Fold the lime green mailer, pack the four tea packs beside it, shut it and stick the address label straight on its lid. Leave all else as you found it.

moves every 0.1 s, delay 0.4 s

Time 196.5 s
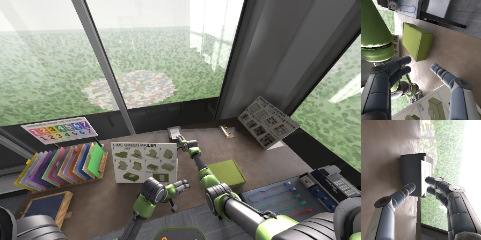C543 R498700410456532584485405528018t500481646i512516647m488518647e544644288 L508674306574556537450583476039t500529646i512472647m488472646e434653218

Rt500505500i500494500m500494500
Rt500505500m500494500
Rt500505500i500499499
Rt500502499i500496498m500497499
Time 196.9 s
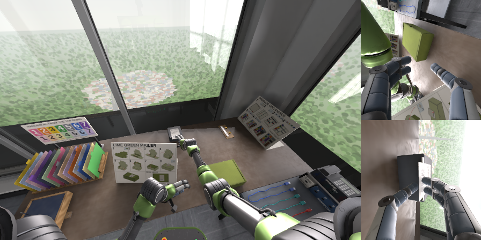C543 R497700412456532584485405529005t500487646i512509647m488511647e543642291 L508674306574556537450583476039t500529646i512472647m488472646e434653218

Rt500506497i500492497m500494497
Rt500510494i500488495m500490495
Rt500512494i500488495m500489495
R501498499
R501495498m500490495
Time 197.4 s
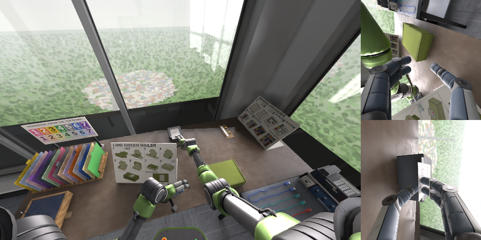C543 R497700413456532584485405529000t500491646i512507647m488507647e543642291 L508674306574556537450583476039t500529646i512472647m488472646e434653218

R501490498
R501484497
R502478496
R503472494t500509495i500489495m500493497
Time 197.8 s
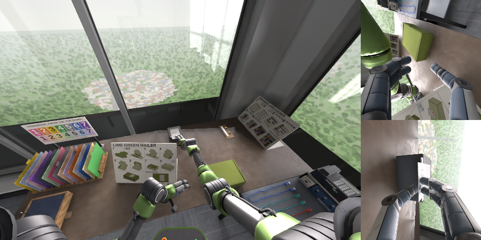C543 R497699413456532584485405528000t500492645i512506647m488506647e543642291 L508674306574556537450583476039t500529646i512472647m488472646e434653218

R510466491
R522461485500499501500t500504498i500494497m500497499
R534463476t500504499
R544470467t500505498
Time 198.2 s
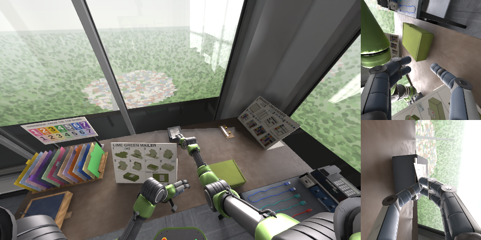C543 R497694412456533583485405529000t500495643i512504646m488503645e544644289 L508674306574556537450583476039t500529646i512472647m488472646e434653218

R548478461t500506497i500494497m500496498
R551485457t500508496i500493496m500494497
R551490455i500492496
R551493454
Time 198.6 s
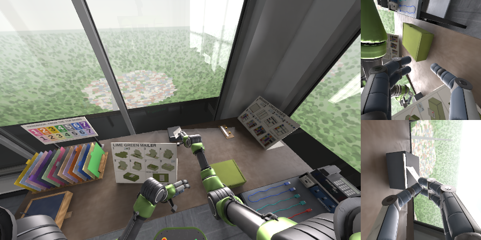C543 R506682406455533583485406529000t500494644i512503646m488503645e549648280 L508674306574556537450583476039t500529646i512472647m488472646e434653218

R550494454500499501500
R550495454
R549495453
R549496453500500501500
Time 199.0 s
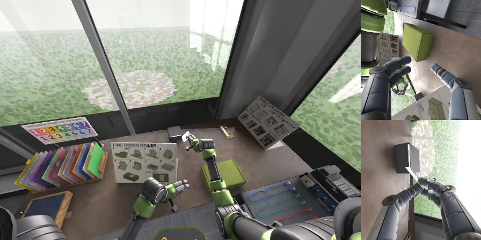C543 R522678392455533583485405529000t500495643i512503646m488503645e555654266 L508674307574556537450583476039t500529646i512472647m488472646e434653219

R549496452500501501500 L509501506499501501500
R549496453 L525503518498503502500
R548497452500501501500 L541506529496504504500
R549498453499501501500 L551507537495505505500
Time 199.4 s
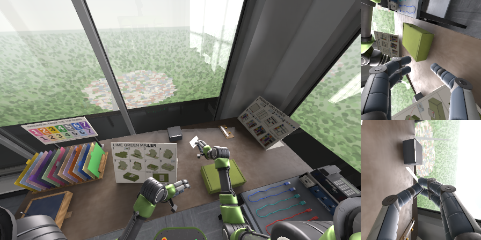C543 R538677377454532582486405529000t500495643i512503646m488503645e558656251 L508674307574556537450583476039t500529646i512472647m488472646e434653219

R549499453499501502500 L555507539495506506500
R548499452499502502500 L556506540495506506500
R547501451 L556506539495506506500
R547502450499502501500 L556505538495505506500
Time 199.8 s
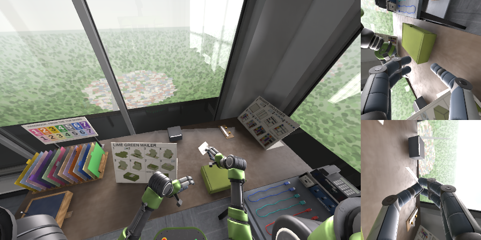C543 R554676363454532583487405530000t500495643i512503646m488503645e557656239 L518676314574559532446580475039t500529646i512472647m488472646e441656233

R544504453498502501500 L555505538495505506500
R540505457498502501500 L555505538495505506500
R533506464497502501500 L555505539494505506500
R526505471 L556505539494505507500
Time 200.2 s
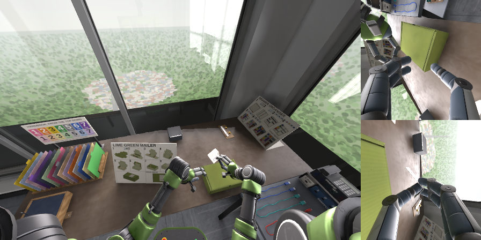C543 R570676347455532583489406531000t500495643i512503646m488503645e551655232 L536679327571566524439575474039t500529646i512472647m488472646e456655253

R518504479498501501500 L546503532495504506500
L529501519
hold
L503499501
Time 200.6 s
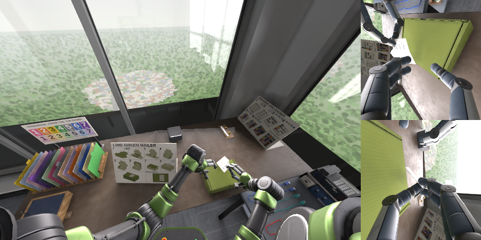C543 R581678335456534583491406534000t500495643i512503646m488503645e546655232 L554681339568572515433569473039t500529646i512472647m488472646e473647272

hold
hold
R500499499498503506500
R499498499497506513500
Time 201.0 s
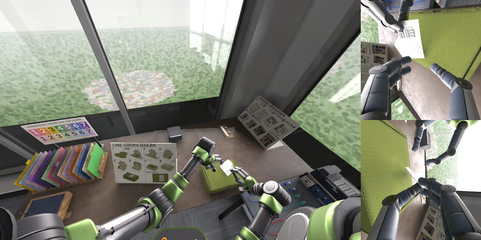C543 R584679332456535583492407535000t500495643i512503646m488503645e545655232 L561681344565575512430566473039t500529646i512472647m488472646e480642278

R499497498496509518500
R498497498495510521500
R498497497495511521500
R498497498495511522500
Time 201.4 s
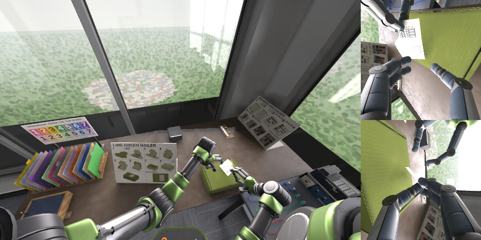C543 R584679332457534584498407536000t500495643i512503646m488503645e546655233 L562681344566575512430566473039t500529646i512472647m488472646e480642279

R498497498495511522500
R498497498495510521500
R498498498497507515500
hold
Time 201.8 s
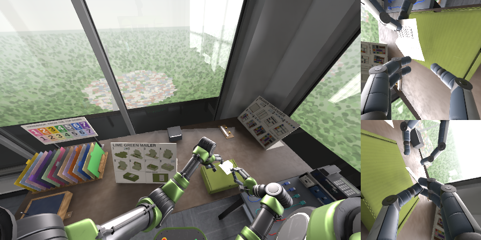C543 R584678332460528587524411540000t500495643i512503646m488503645e546655233 L561681344566575512430566473039t500529646i512472647m488472646e480642279

R499499498
hold
hold
hold
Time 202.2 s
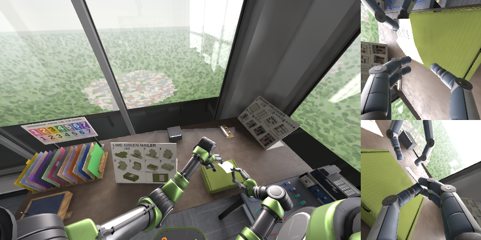C543 R583678331463525589543419541000t500495643i512503646m488503645e545655234 L561681344566575512430566473039t500529646i512472647m488472646e480642279

hold
hold
R498498499
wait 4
R499507500498501500500 L506499501
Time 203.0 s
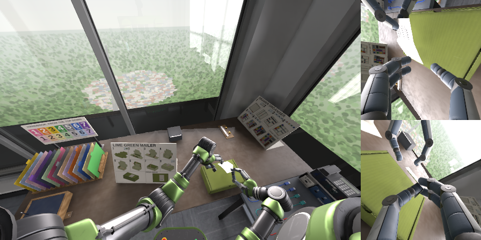C543 R583677331463525589544420540000t500495643i512503646m488503645e545655234 L561681344566575512430566473039t500529646i512472647m488472646e480642279

R498514500497502500500 L514499503500501500500
R498518500496502500500 L522500504
R499518499497501500500 L527502505
R500516497497500500500 L530505506
R500513494497500500500 L531509506
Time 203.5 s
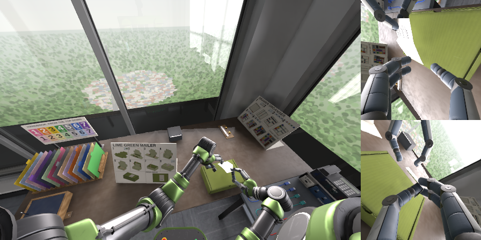C543 R583678331463525589544420541000t500495643i512503646m488503645e545655234 L562681345566575512430566473039t500529646i512472647m488472646e482641280

R500512493497500499500 L530512505
R500511493497500499500 L527513505
R500511494497500499500 L520514503
R500510496497500499500 L514514502
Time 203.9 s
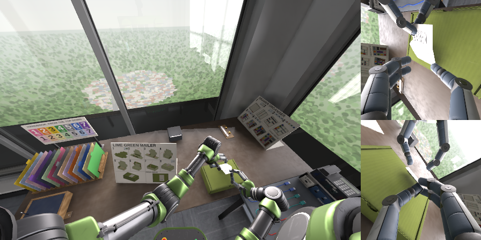C543 R583684331464529589545422543000t500495643i512503646m488503645e545655233 L571683347565575511430566473039t500529646i512472647m488472646e488636283

R500508497 L507514500
R499504499 L502514500
R499501499 L500513499
Rt500507497i500491496m500495498 L499512499
